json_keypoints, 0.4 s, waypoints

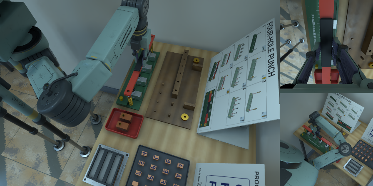R 603 120 132, 1 0 -100, 99 -14 1, 25. Base. Camera 729 -376 687, -15 50 -85, 98 18 -7
{"arm": {"points": [602.3, 120.5, 251.7, 580.6, 123.3, 131.6, 625.7, 117.1, 131.9]}, "base": [0.0, 0.0, 0.000]}

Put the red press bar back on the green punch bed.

{"arm": {"points": [602.1, 120.8, 249.9, 588.0, 122.8, 129.9, 616.8, 118.8, 129.9]}, "base": [0.0, -0.2, 0.000]}
